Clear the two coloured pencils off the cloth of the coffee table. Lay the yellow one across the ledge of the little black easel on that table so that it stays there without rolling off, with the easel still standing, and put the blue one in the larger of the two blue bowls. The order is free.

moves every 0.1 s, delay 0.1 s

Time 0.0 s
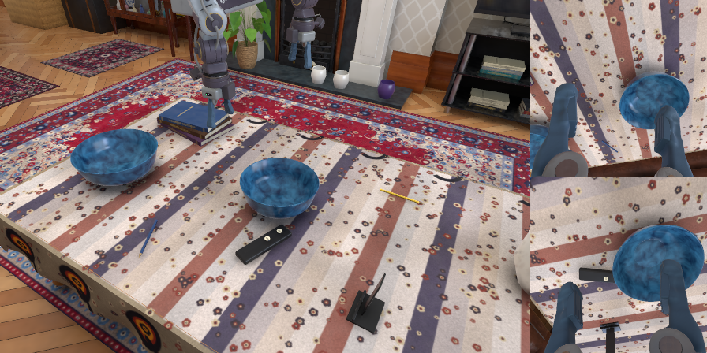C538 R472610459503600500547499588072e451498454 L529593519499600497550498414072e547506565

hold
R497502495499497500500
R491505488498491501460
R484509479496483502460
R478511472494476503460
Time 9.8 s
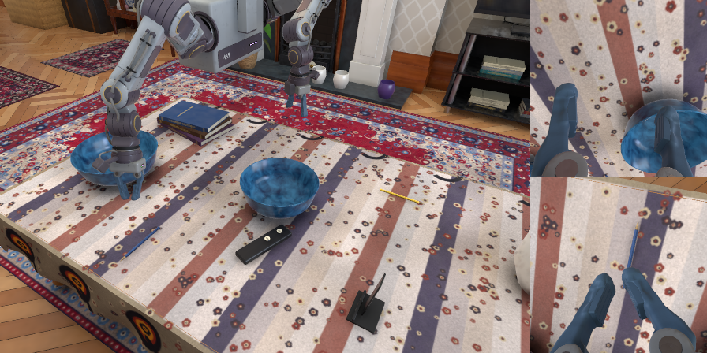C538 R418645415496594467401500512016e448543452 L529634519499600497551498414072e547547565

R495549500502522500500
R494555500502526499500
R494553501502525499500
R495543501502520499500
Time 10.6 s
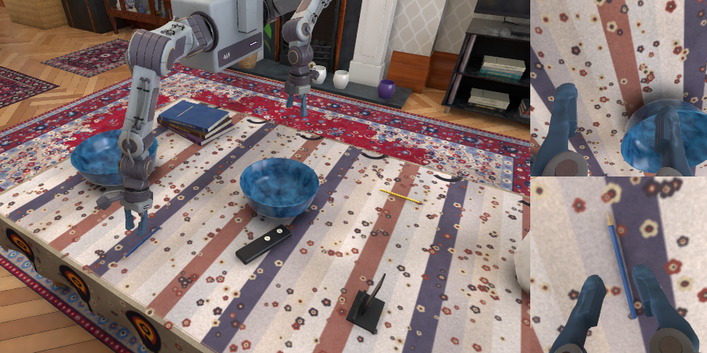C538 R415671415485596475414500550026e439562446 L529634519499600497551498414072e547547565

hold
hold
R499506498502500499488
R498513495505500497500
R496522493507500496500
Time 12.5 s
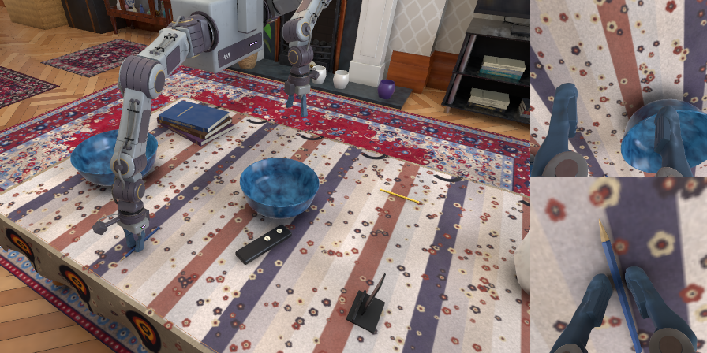C538 R413684412491599485414500551007e431576447 L529634519499600497551498414072e547547565

R500501500500500500497
R500498500
R500492500
R501482500499500501500
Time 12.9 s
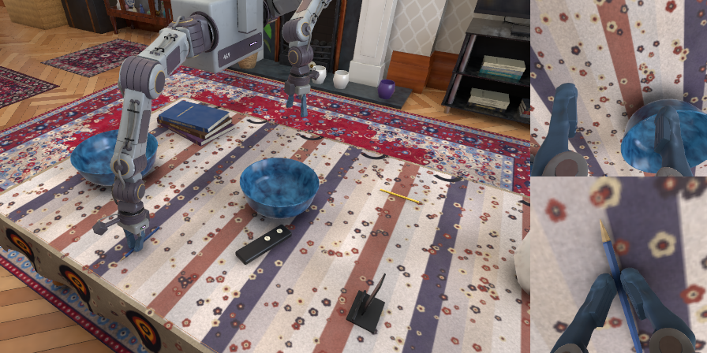C538 R413684412491599485414500551006e431575446 L529634519499600497551498414072e547547565

R501471500498500501500
R500460499497500502500
R499450499495500503500
R498444499494500504500
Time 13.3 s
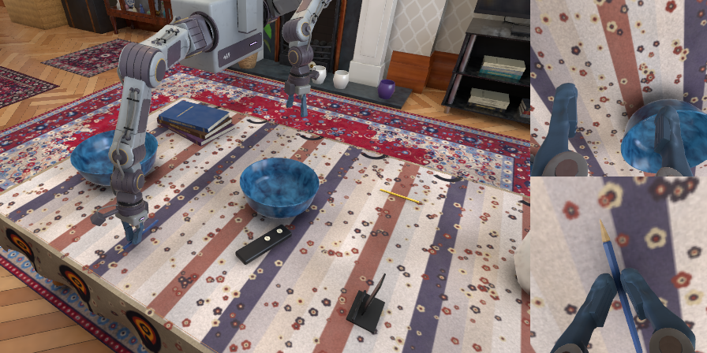C538 R413673412490598483414500550006e435563446 L529634519499600497551498414072e547547565

R498441499494500504500
R498444499494500504500
R498448498494501504500
R499457499495501503500
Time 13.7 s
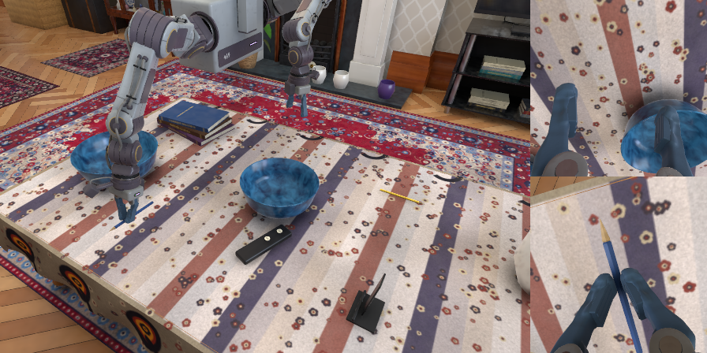C538 R413653412486596475413500550006e443547450 L529634519499600497551498414072e547547565

R499467499496500502500
R499479499
R499489499499500501500
hold
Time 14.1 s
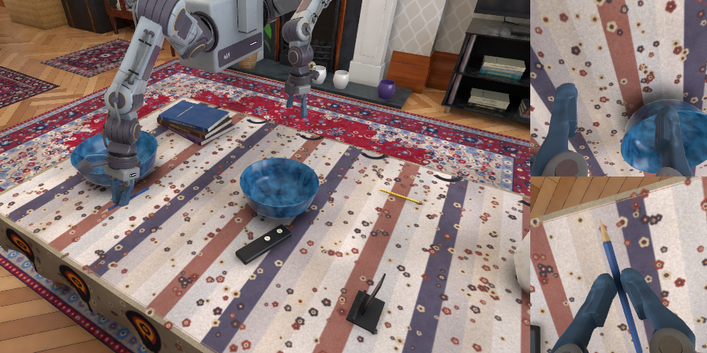C538 R413642412483594470413500550006e447540453 L529634519499600497550498414072e547547565

R500499500
hold
hold
B500500498
B502501492
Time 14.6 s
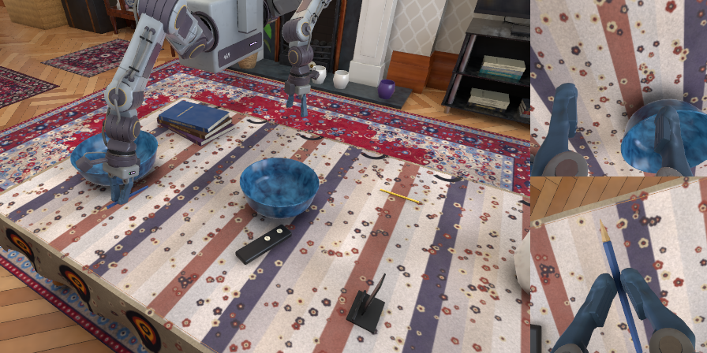C538 R413641412483594470414500550006e447540453 L529634519499600497550498414072e547547565

B503502482
B505503472
B507504464
B508504456
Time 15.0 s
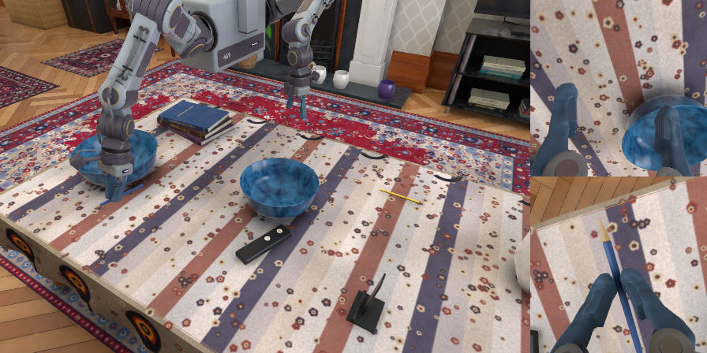C538 R405641415481594472417500556006e440540455 L528634515499600497545498411072e550547559

B509505448
B511506441
B512506435
B513506430
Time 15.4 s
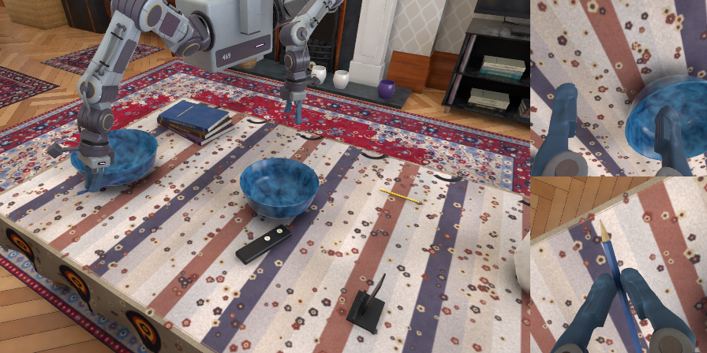C538 R386641427476594475427500569006e427540460 L523634505498600498529498404072e553547543

B514507426
B514507423
B514507421
B515507420
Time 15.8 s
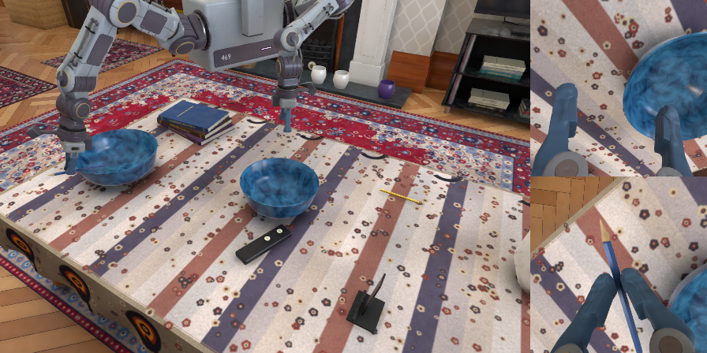C538 R363641448471594481445500584006e411540471 L515634492498600498506498400072e552547522

B515508420
B514508422
B514507425
B513506429
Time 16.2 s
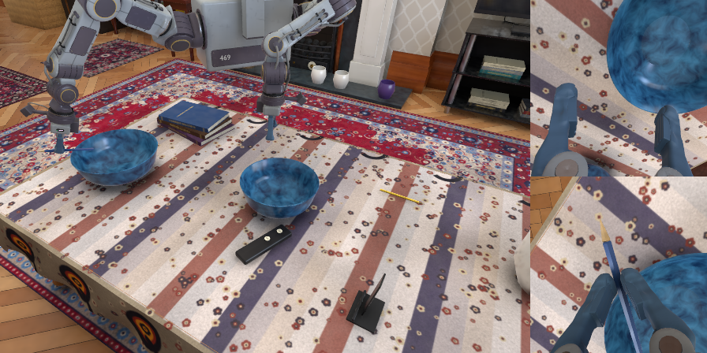C538 R346641475468594489467500594006e397540486 L504634481498600499482498402072e547547502

B512506433
B511506439
B510505446
B509505453
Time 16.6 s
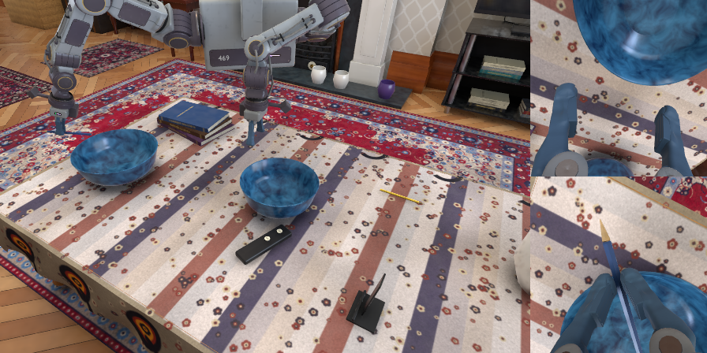C538 R336641500466594495487500599006e389540500 L492634474497600499463498407072e539547487

B507504461
B506503469
B504502478
B502501488
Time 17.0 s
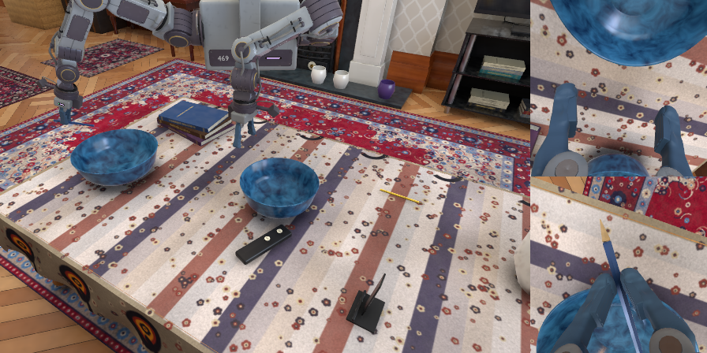C538 R333641514466594499498500600006e386540507 L485634471497600499453498412072e534547479

hold
hold
R508501495500498499500
R517502490500494498500
